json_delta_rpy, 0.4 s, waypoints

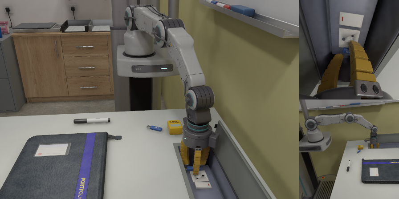R 606 142 698, 0 0 -100, 38 -92 0, 37. Camera 1303 -71 1275, -90 9 -43, 10 100 0

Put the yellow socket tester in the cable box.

{"arm": {"position": {"x": -1.0, "y": -0.6, "z": 58.3}, "rotation": {"roll": -0.1, "pitch": 0.0, "yaw": 1.2}, "grip": 0.35}}
